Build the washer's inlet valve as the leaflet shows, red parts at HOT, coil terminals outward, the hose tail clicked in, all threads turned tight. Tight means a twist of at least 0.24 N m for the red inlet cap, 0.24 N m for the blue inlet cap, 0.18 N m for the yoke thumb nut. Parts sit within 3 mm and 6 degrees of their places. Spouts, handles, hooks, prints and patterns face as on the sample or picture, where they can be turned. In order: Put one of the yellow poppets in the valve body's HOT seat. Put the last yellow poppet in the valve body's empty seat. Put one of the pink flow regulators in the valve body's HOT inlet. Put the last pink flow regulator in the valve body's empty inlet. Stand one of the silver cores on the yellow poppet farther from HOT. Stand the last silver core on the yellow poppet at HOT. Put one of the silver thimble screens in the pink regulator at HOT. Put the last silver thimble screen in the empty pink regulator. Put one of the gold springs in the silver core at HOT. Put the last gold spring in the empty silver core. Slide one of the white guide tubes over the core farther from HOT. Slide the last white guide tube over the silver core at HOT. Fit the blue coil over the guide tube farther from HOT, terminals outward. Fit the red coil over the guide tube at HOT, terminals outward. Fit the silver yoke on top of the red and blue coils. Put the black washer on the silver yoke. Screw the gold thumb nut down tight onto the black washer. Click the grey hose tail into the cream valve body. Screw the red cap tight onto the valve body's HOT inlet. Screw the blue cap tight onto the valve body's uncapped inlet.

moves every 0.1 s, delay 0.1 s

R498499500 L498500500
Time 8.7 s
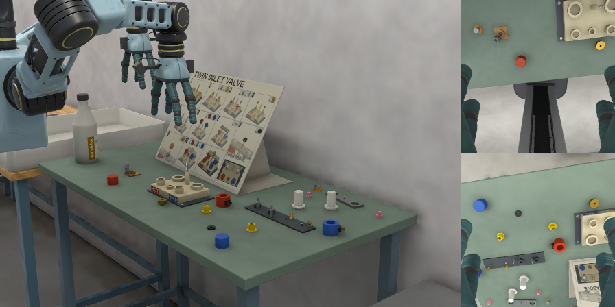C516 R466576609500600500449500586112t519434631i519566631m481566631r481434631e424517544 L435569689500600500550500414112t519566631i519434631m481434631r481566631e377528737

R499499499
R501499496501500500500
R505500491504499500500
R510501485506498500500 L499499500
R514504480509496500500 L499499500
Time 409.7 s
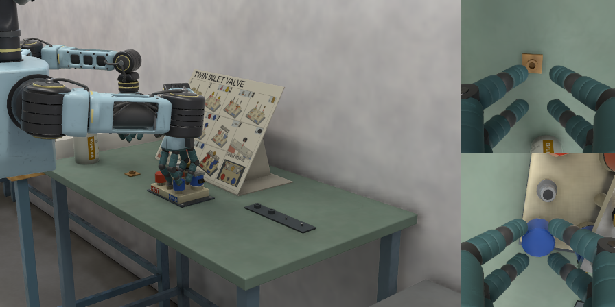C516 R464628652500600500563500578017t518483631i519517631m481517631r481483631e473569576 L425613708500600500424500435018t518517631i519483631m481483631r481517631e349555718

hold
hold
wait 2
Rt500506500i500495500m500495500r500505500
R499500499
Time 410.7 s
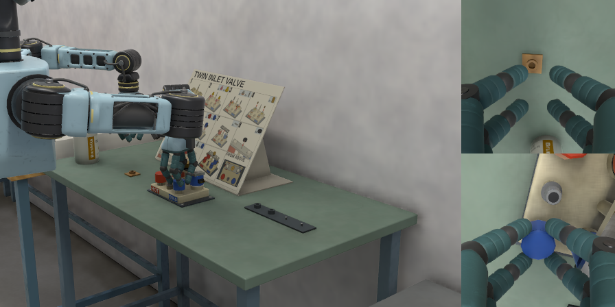C516 R464629652500600500558500581011t518487632i519514632m481513632r481486631e473570576 L425613708500600500424500435018t518517631i519483631m481483631r481517631e349555718

R499500499500542500500e499507499
R499500498500557500500t500509497i500489496
R500499498500567499500i500489496m500489495r500512496
R500499499500571499500t500509497i500487495m500487494r500513495
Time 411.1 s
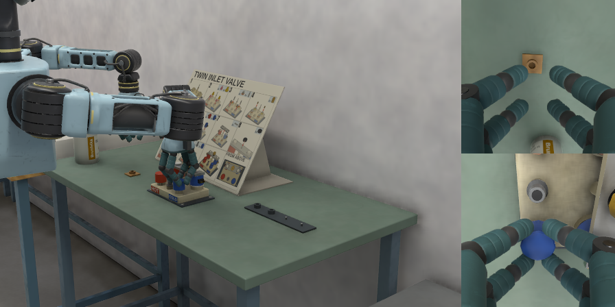C516 R464629652500600500584500554006t519489630i519511630m481511631r481489630e473571576 L425613708500600500424500435018t518517631i519483631m481483631r481517631e349555718

R500499499500573499500t499510496i500485494m500485493r500514494
R500499499500573500500i500485493m500484492r500515493
R500499499500574500500t499510496i500485493
R500499499500574499500i500485493r500515493
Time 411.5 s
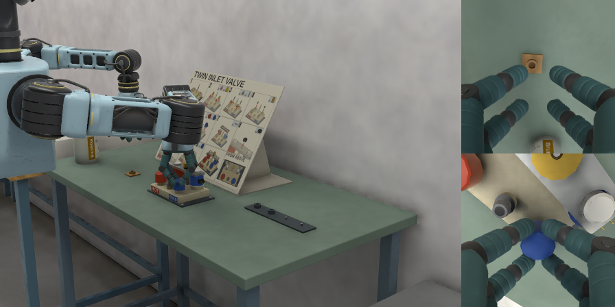C516 R464629652500600500599500489005t519490630i519511630m481511630r481489630e473573576 L425613708500600500424500435018t518517631i519483631m481483631r481517631e349555718

R499499499500574499500
R499499499500574499500
R500499499500574500500
R500499499500573500500
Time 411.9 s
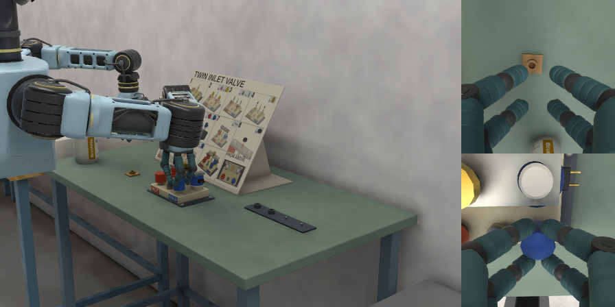C516 R464629652500600500553500415004t519490630i519510630m481511630r481489630e472574575 L425613708500600500424500435018t518517631i519483631m481483631r481517631e349555718

R500499499500573500500
R500499499500574499500
R500499499500574500500
R500499499500572500500e497509502
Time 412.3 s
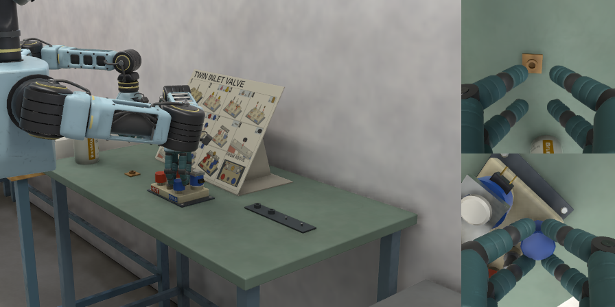C516 R464630652500600500475500403004t519490630i519510630m481511630r481489630e472576575 L425613708500600500424500435018t518517631i519483631m481483631r481517631e349555718

R500499499500563500500
R500499499500550500500
R500499499500532500500
R500499499500517500500
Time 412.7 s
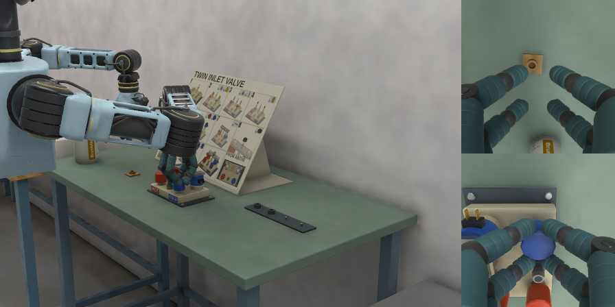C516 R464630652500600500418500443004t519490630i519511630m481511630r481490630e471578575 L425613708500600500424500435018t518517631i519483631m481483631r481517631e349555718

hold
hold
hold
hold
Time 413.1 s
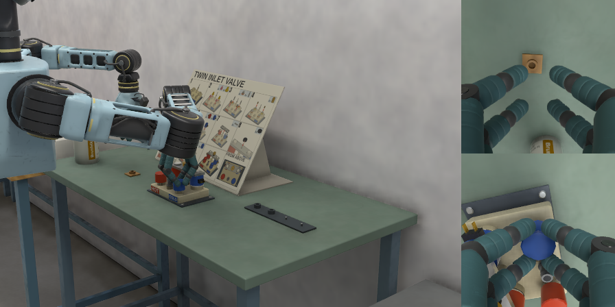C516 R464630652500600500410500456004t519490630i519511630m481511630r481490630e471579575 L425613708500600500424500435018t518517631i519483631m481483631r481517631e349555718

R500499499500506500500
R500499499500515500500
R500499499500526500500
R500499499500534500500
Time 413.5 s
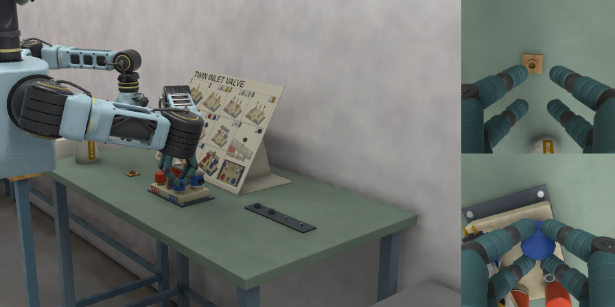C516 R464630652500600500407500464004t519490630i519511630m481511630r481490630e471579575 L425613708500600500424500435018t518517631i519483631m481483631r481517631e349555718

R500499499500534500500
R500499499500530500500t499508496i500487494m500487494r500512494
R500499499500520500500t499509496i500485493m500485493r500514493
Rt499510496m500484493r500515493
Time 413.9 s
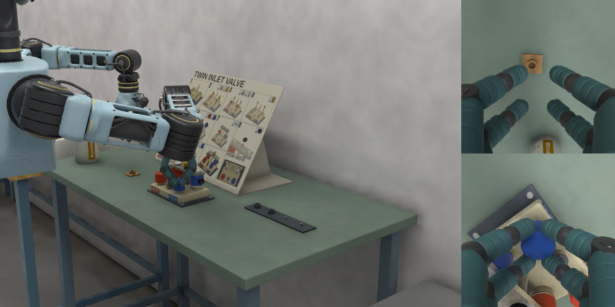C516 R465630652500600500400500499004t519490630i519511630m481511630r481490630e471580575 L425613708500600500424500435018t518517631i519483631m481483631r481517631e349555718

hold
hold
hold
hold
R499499499500506500500
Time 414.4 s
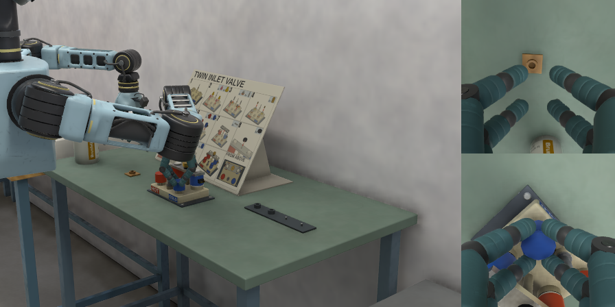C516 R465630652500600500400500505004t519491630i519511630m481511630r481490630e471581576 L425613708500600500424500435018t518517631i519483631m481483631r481517631e349555718

R499499499500515500500
R499499499500527500500
R500499499500535500500t499507497i500489495m500489495r500510496
R500499499500536500500
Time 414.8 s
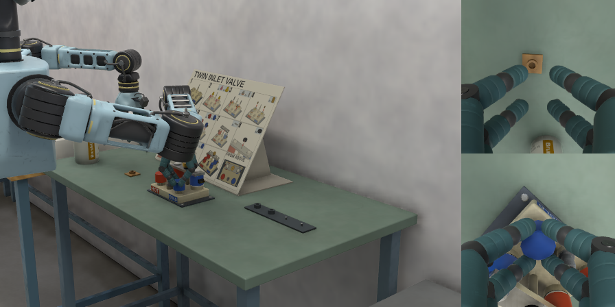C516 R464630652500600500402500518004t519490630i519511630m481511630r481490630e470581576 L425613708500600500424500435018t518517631i519483631m481483631r481517631e349555718

R500499499500531499500i500489496
R500499499500520500500
Ri500488495m500488495r500511495
R499499499500504500500
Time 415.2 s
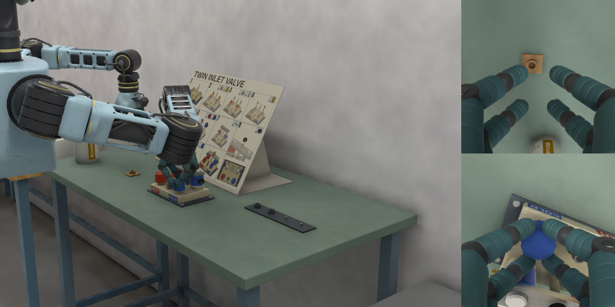C516 R465630652500600500414500551005t519490630i519511631m481511630r481490630e470582576 L425613708500600500424500435018t518517631i519483631m481483631r481517631e349555718

Rt499509497i500486494m500486494r500513495
Rt499509496i500485493m500485493r500514494
Rt499507497i500489495m500489495r500510496
R500499499500501500500
R500499499500507500500
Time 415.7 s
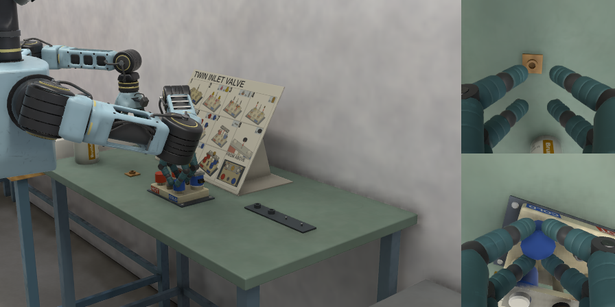C516 R464630652500600500416500554005t520490630i519511630m481511630r481490630e470582576 L425613708500600500424500435018t518517631i519483631m481483631r481517631e349555718

R500499499500515500500
R500499499500526500500
R500499499500534500500
R500499499500535500500e496508501
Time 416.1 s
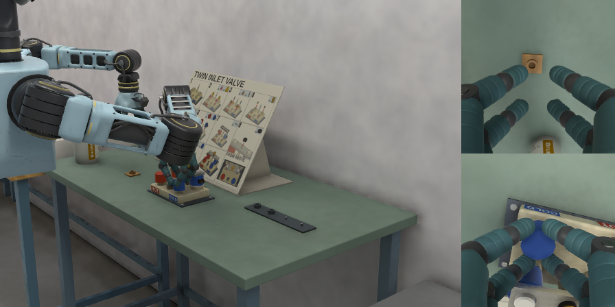C516 R465630652500600500424500564005t520490630i519511630m481511630r481490630e470583576 L425613708500600500424500435018t518517631i519483631m481483631r481517631e349555718

R499499499500530500500
R499499499500519500500
hold
hold
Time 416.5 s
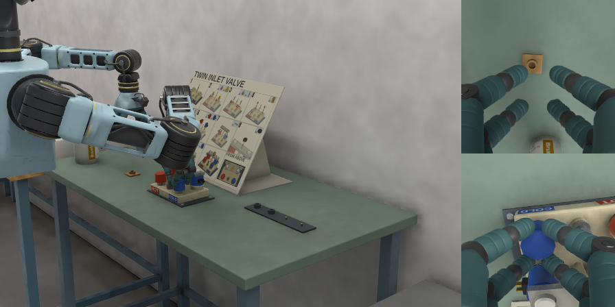C516 R465630652500600500449500586005t520490630i519511630m481511630r481489630e469585576 L425613708500600500424500435018t518517631i519483631m481483631r481517631e349555718

hold
Rt499508497i500488495m500488495r500511495
Rt499509496i500486494m500486494r500513494
Rr500514494
R500498498t499506497i500491496m500490496r500509496
R500497498t499499499i500500499m500500499r500500499
R500496498t499494501i500506501m500506501r500494501
R500495499501499500500t499494501i500506501m500506501r500494501
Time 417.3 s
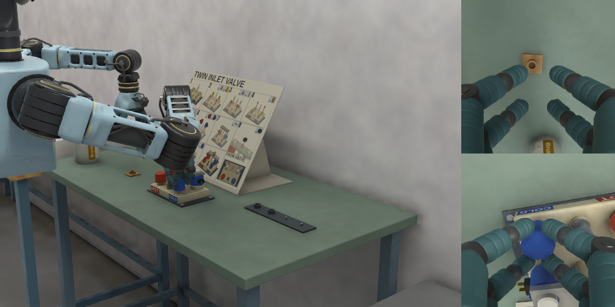C516 R465630652500600500452500588006t519489630i519511630m481511631r481489630e469585576 L425613708500600500424500435018t518517631i519483631m481483631r481517631e349555718

R500493499501490500500t499495501i500505501m500505501r500494501
R499492499500477500500i500504500m500504500
R499495499500459500500t500499500i500501500m500501500r500498500
R499497499500445500500r500500499
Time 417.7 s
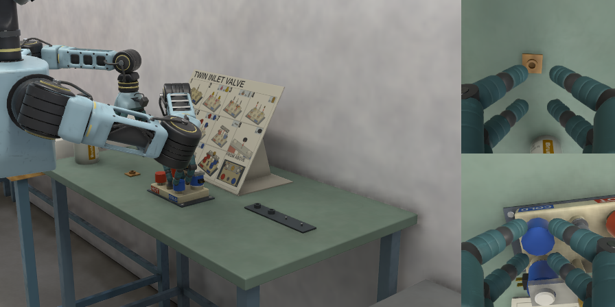C516 R465628652500600500444500583018t518483631i519517631m481517632r481483631e469584576 L425613708500600500424500435018t518517631i519483631m481483631r481517631e349555718

R500499498500435500500r500501500
R500499498500431500500
R500499498500429500500
R500499499501428500500
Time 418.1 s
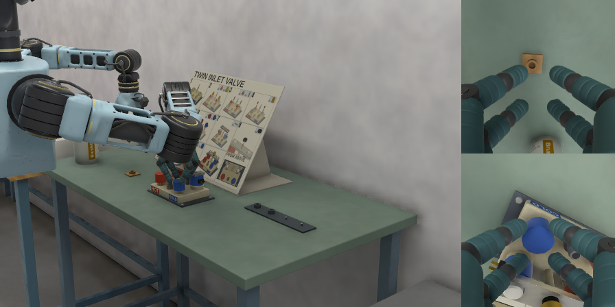C516 R464627652500600500405500532019t518483631i519517631m481517631r481483631e470581576 L425613708500600500424500435018t518517631i519483631m481483631r481517631e349555718

R500499499501428500500
R500499499500428500500
R500499498500428500500
R499500499500428501500
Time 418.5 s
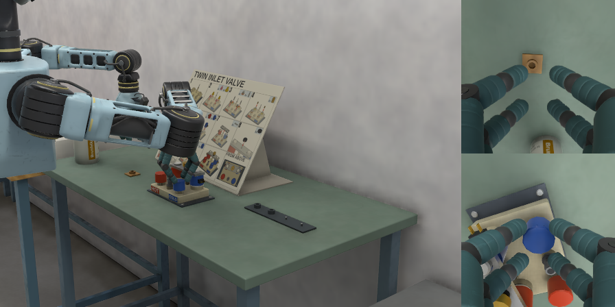C516 R465627652500600500410500456019t518483631i519517631m481517631r481483631e471578576 L425613708500600500424500435018t518517631i519483631m481483631r481517631e349555718

R500500499500428501500
R499500499500428500500
R500499498501428500500
R500499498501428500500
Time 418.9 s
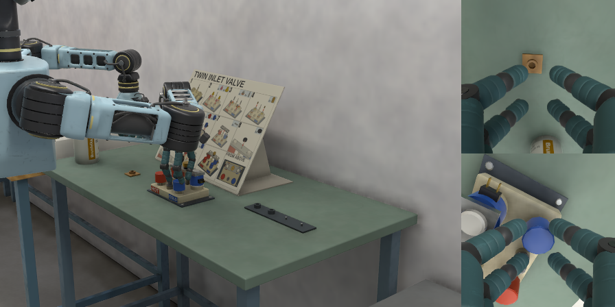C516 R465627652500600499468499405019t518483631i519517631m481517631r481483631e472575576 L425613708500600500424500435018t518517631i519483631m481483631r481517631e349555718

R500499498500428500500
R499500499500430500500
R499503499500439500500
R499506499500451501500
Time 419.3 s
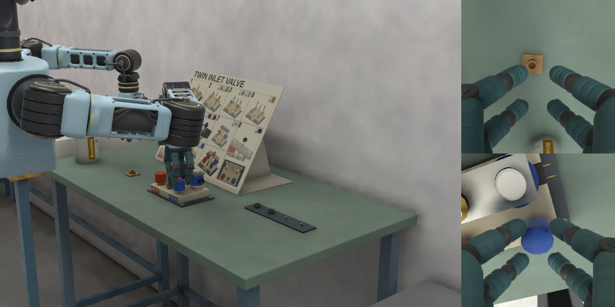C516 R465627652500600500544500410019t518483631i519517631m481517631r481483631e472573576 L425613708500600500424500435018t518517631i519483631m481483631r481517631e349555718

R500506499500468501500
R500503499
hold
hold
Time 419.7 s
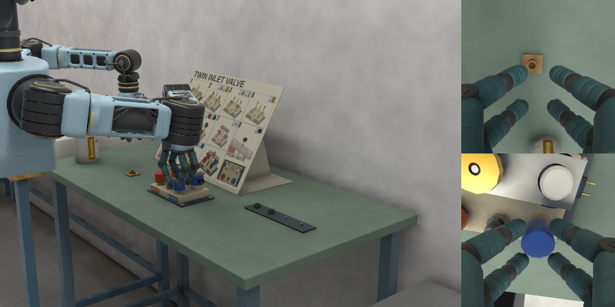C516 R465629652500600499578500437019t518483631i519517631m481517631r481483631e472573576 L425613708500600500424500435018t518517631i519483631m481483631r481517631e349555718

hold
hold
R500500499t500506500i500495500m500494500r500506500
R500501499
Ri500495500r500506500
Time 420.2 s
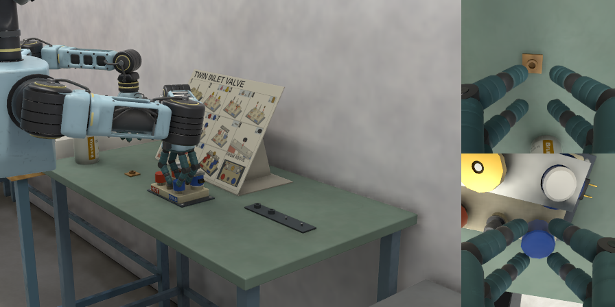C516 R465629652500600500579500439014t518485631i519516631m481515631r481485631e472573576 L425613708500600500424500435018t518517631i519483631m481483631r481517631e349555718

R500501499501502500500t500501500i500495500m500499500r500500499
R500501498500509500500t500504498i500495498m500494497r500506497
R500500498500519500500t500508496i500489495m500487494r500513494
R500500499500533499500t500512494i500484492m500481491r500520491
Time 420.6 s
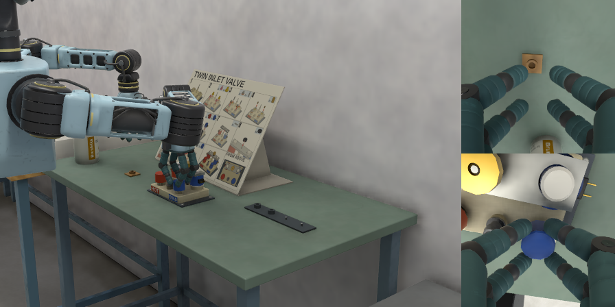C516 R465629652500600500576500435009t519487631i519512631m481513631r481486631e472573576 L425613708500600500424500435018t518517631i519483631m481483631r481517631e349555718

R500500499500545499500t500508497i500490496m500487495r500514495
R500499499500553499500r500512495e498508500
R500499499500557500500t499507497i500489495m500486494r500513494
R500499499500558500500i500489495m500487494r500512495
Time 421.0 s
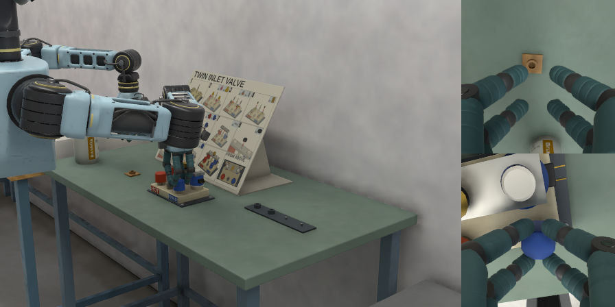C516 R464629652500600500538500407005t519490630i519510630m481512631r481489630e472574576 L425613708500600500424500435018t518517631i519483631m481483631r481517631e349555718

R500499499500557500500t500508497i500488495m500485494r500514494
R500499499500550499500t500510496i500487493m500483492r500515493
R500499499500541499500i500486493m500482492
R500499499500527500500
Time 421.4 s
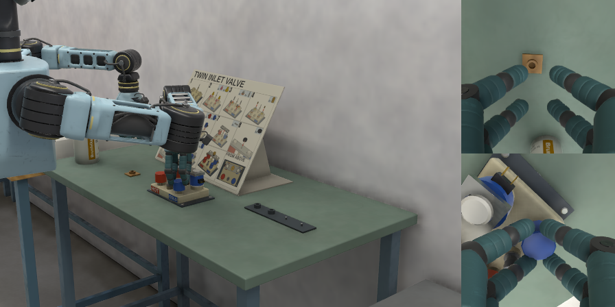C516 R465630652500600500486500401003t519490630i519509630m481512631r481491630e472576576 L425613708500600500424500435018t518517631i519483631m481483631r481517631e349555718

Rr500515493
hold
hold
hold
